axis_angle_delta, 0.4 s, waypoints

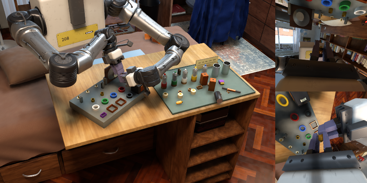R 301 95 999, 41 15 -90, 90 11 43, 14. L 323 103 971, -85 -31 -43, 34 -94 0, 14. Base. Camera 1344 -492 1829, -65 43 -62, 54 84 1

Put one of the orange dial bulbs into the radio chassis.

right position: 0.0 0.0 0.0; rotation: 0.26 0.93 -0.27 0.4; gripper: 0.0
left position: 0.1 0.0 0.0; rotation: -0.48 0.62 0.62 0.1; gripper: 2.8
base: 0.0 0.0 0.0
